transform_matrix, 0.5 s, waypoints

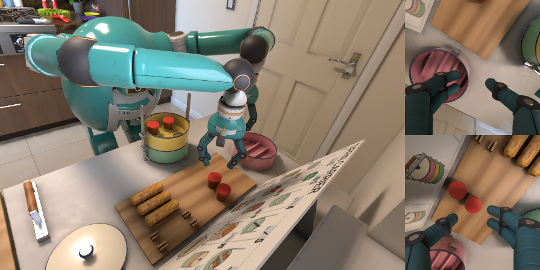R 596 20 904, 0 0 -100, -81 -59 0, 45, tips 0 -32 145, 12 31 147, -12 31 146. L 516 166 928, 0 -1 -100, -85 -53 0, 40, tips 0 29 146, 12 -28 147, -12 -28 147. Camera 862 -325 1283, -58 58 -57, 64 76 12
right matrix: 0.592 -0.806 0.003 0.596 -0.806 -0.592 0.002 0.020 0.000 -0.004 -1.000 0.904; gripper: 0.045; thumb: 0.000 -0.032 0.145; index: 0.012 0.031 0.147; middle: -0.012 0.031 0.146
left matrix: 0.531 -0.847 0.005 0.516 -0.847 -0.531 -0.008 0.166 0.009 0.000 -1.000 0.928; gripper: 0.040; thumb: 0.000 0.029 0.146; index: 0.012 -0.028 0.147; middle: -0.012 -0.028 0.147

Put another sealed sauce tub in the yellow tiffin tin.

right matrix: 0.593 -0.806 0.003 0.596 -0.806 -0.593 0.002 0.020 0.000 -0.003 -1.000 0.904; gripper: 0.046; index: 0.012 0.030 0.147
left matrix: 0.523 -0.852 0.008 0.569 -0.852 -0.523 -0.003 0.236 0.006 -0.005 -1.000 0.905; index: 0.012 -0.028 0.146; middle: -0.012 -0.027 0.147
